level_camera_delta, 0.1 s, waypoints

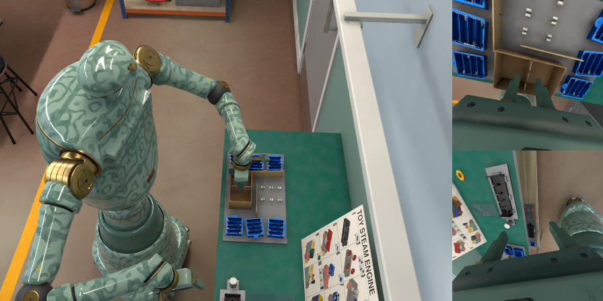R -107 1273 461, 32 94 13, -94 33 -7, 85. L 67 1353 888, 1 100 0, -4 0 -100, 30. Base. Camera 2234, 1 79 61, 100 -1 0

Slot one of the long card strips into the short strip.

R500499500500501500500 L502481496500499500500 B500500500
